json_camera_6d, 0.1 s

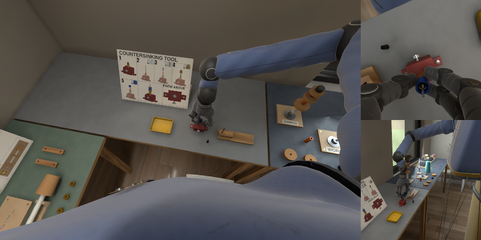R 110 8 928, 0 46 89, -81 -52 27, 9, tips 0 -18 176, 15 14 177, -15 15 178. Camera 915, 0 -46 -89
{"arm": {"position": [0.110, 0.008, 0.928], "rotation": [-0.589, 0.718, -0.370, -0.808, -0.523, 0.271], "gripper": 0.009, "thumb": [0.000, -0.018, 0.176], "index": [0.015, 0.014, 0.177], "middle": [-0.015, 0.015, 0.178]}}

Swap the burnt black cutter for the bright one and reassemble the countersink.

{"arm": {"position": [0.109, 0.009, 0.928], "rotation": [-0.867, 0.443, -0.229, -0.499, -0.770, 0.398], "gripper": 0.000, "thumb": [0.000, -0.009, 0.173], "index": [0.015, 0.010, 0.176], "middle": [-0.015, 0.007, 0.175]}}
